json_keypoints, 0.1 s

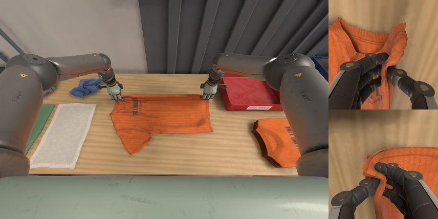R 673 -270 875, 8 0 -100, -100 -1 -8, 1, tips 0 -13 144, 23 -4 144, 0 6 148, -23 -1 145. L 670 297 875, 8 -1 -100, 100 -1 8, 2, tips 0 13 145, 23 -1 145, 0 -7 147, -23 -3 146. Base. Head 0 57. Camera 127 0 1578, 54 0 -84, 0 -100 0
{"right": {"points": [663.6, -270.8, 994.8, 684.1, -270.2, 876.1, 662.8, -270.3, 874.3], "thumb": [0.0, -12.9, 144.3], "index": [23.0, -3.7, 144.0], "middle": [0.0, 6.2, 148.1], "ring": [-23.0, -1.1, 145.2]}, "left": {"points": [660.7, 298.0, 994.7, 681.4, 297.2, 876.0, 659.2, 297.4, 874.2], "thumb": [0.0, 12.8, 144.8], "index": [23.0, -1.1, 145.0], "middle": [0.0, -7.1, 147.5], "ring": [-23.0, -2.6, 145.9]}, "base": [0.0, 0.0, 0.000], "head": [0.000, 1.000]}

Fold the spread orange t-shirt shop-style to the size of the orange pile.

{"right": {"points": [681.0, -270.5, 975.2, 702.0, -270.1, 856.6, 682.1, -270.0, 854.8], "thumb": [0.0, 0.5, 138.7], "index": [23.0, -5.4, 143.1], "middle": [0.0, -5.8, 143.2], "ring": [-23.0, -5.9, 143.0]}, "left": {"points": [679.7, 298.9, 974.1, 699.9, 298.3, 855.4, 679.9, 298.4, 853.7], "thumb": [0.0, -2.4, 137.5], "index": [23.0, 3.6, 142.3], "middle": [0.0, 4.4, 142.6], "ring": [-23.0, 3.7, 142.6]}, "base": [0.1, 0.0, 0.000]}
